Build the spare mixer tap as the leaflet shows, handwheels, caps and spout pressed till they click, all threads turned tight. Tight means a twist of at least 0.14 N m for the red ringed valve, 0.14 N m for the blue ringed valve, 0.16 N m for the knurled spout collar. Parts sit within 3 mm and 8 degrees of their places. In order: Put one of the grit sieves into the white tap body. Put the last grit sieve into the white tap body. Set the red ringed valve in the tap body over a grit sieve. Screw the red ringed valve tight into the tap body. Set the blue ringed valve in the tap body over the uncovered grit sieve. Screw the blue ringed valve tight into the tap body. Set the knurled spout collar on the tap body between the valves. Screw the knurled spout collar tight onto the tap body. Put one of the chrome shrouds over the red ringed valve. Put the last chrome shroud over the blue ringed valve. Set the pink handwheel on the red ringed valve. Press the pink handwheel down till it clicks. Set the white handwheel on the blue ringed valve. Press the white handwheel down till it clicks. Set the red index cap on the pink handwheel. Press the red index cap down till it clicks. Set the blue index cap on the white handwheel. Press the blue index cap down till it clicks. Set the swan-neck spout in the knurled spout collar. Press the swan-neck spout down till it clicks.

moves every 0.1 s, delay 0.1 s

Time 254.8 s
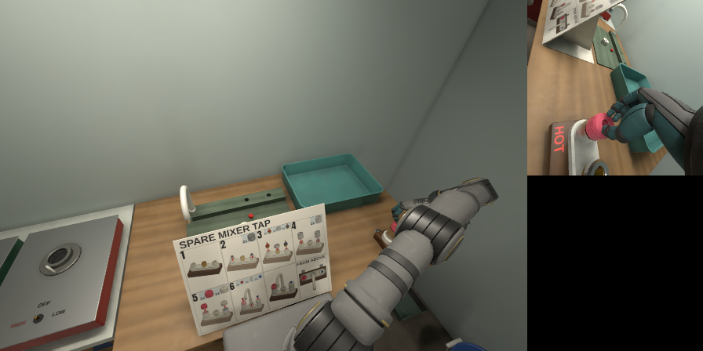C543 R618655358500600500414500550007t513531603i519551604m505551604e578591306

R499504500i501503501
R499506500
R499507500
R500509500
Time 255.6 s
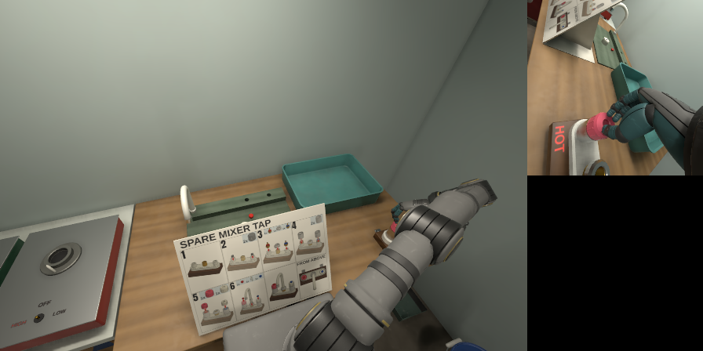C543 R618656359501600501414500550014t513526604i520553605m505553605e578592307

R500519501i500503501
R500521501t500505499i500499500m500498499
R500501502t501511497i499496499m500495498
Rt501516495i499494498m500493497
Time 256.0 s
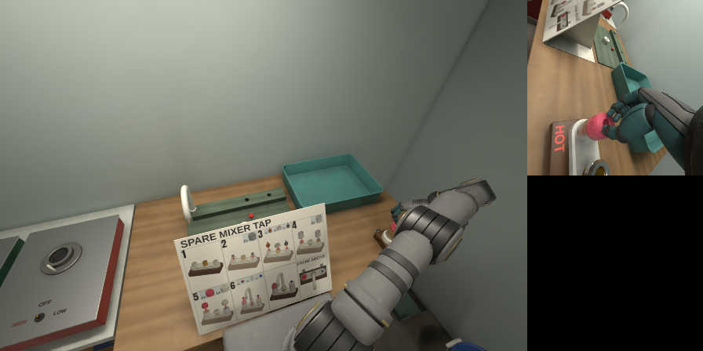C543 R618656359501600501414501550014t513526604i520553604m505552604e578592308

hold
R501500500i499495499
Rm500499500
Rm500498500
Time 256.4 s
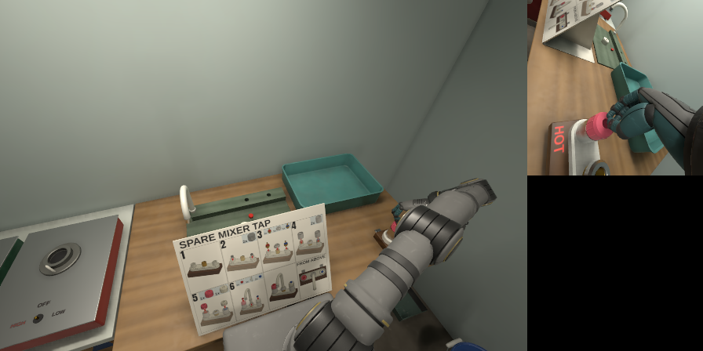C543 R618656359500600500414500550000t514540600i519548603m505547602e578592306

R499497500t499481505i501510502m500511503
R497490500500499500500t499476505i501515502m500517503
R489482503500498500500t499473503i501520501m500521502
R474476508500495500500t500478501i501518501m500518501
